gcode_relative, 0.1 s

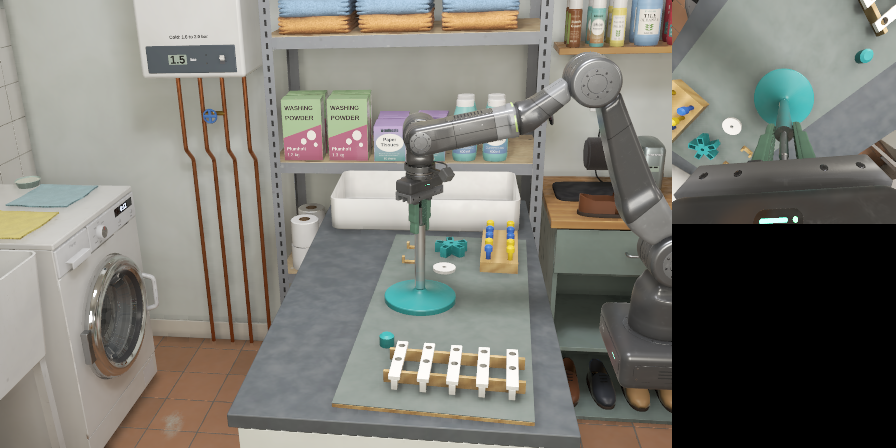R 608 -33 198, 0 0 -100, 65 76 0, 24. Base. Camera 544 1570 819, 15 -92 -36, -99 -14 -4

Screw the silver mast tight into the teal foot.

G91 G1 X0.0 Y0.0 Z0.0 A0.0 B0.0 C-12.5 S0.1
